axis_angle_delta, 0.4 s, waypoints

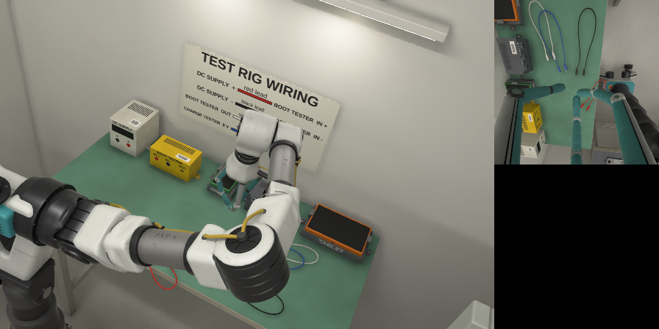R 355 -393 328, 11 11 -99, -84 55 -3, 18, tips 0 -31 199, 6 4 200, -6 4 200. Base. Camera -438 -610 1233, 71 18 -68, 37 -91 16

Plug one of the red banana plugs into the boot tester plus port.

position: -0.6 2.3 -11.1; rotation: -0.02 -0.14 0.99 46.6; gripper: 1.7; thumb: 0.0 -0.1 0.0; index: 0.0 0.0 0.0; middle: 0.0 0.0 0.0
base: 0.0 0.0 0.0
